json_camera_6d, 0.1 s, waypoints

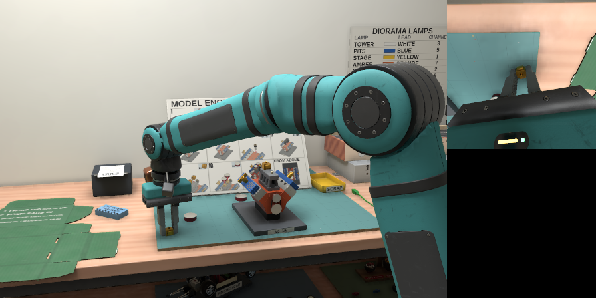R -135 197 1059, 1 97 25, -92 11 -38, 19. Camera 473, -1 -97 -24
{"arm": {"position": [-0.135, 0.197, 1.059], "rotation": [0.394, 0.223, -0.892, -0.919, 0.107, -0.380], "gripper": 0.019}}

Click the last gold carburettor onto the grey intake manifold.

{"arm": {"position": [-0.135, 0.193, 1.059], "rotation": [0.394, 0.224, -0.891, -0.919, 0.106, -0.380], "gripper": 0.010}}
